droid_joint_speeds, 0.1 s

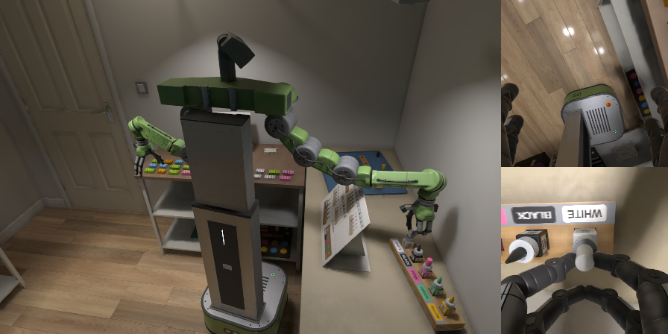R joints 94 44 14 43 136 124 22, 39 -784 126, -1 -1 -100, 93 36 -1, 11, tips 18 -13 146, 18 14 145, -18 5 143, -18 -5 143. L joints 91 -36 90 63 71 -160 143, 77 543 187, 0 0 -100, 96 -30 0, 126, tips 18 74 147, 18 -74 147, -18 -74 147, -18 74 147. Torso joints 731. Base. Camera -1045 -508 1061, 78 32 -54, 34 -94 -5

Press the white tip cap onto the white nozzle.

[0.00, 0.09, -0.12, -0.07, 0.09, -0.16, 0.10, 1.00, 0.000, 0.000, 0.000, 0.000, 0.000, 0.000, 0.000, 0.000, 0.000, 0.000, 0.000, 0.000, 0.00, -0.03, 0.02, 0.01, 0.01, -0.01, 0.01, 0.00, 0.000, 0.000, 0.000, 0.000, 0.000, 0.000, 0.000, 0.000, 0.000, 0.000, 0.000, 0.000, -0.001, 0.000, 0.000, 0.00]
